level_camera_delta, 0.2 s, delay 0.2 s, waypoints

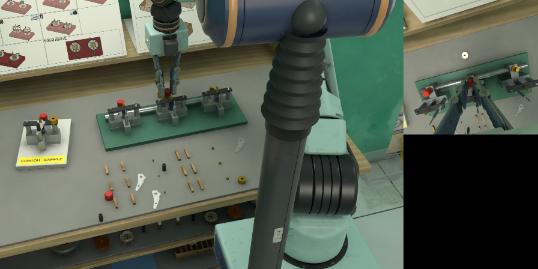R -69 887 1182, 0 100 0, 95 0 31, 18. Camera 979, 2 66 75, 100 -2 0

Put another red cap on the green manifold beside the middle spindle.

R500510499500500499493
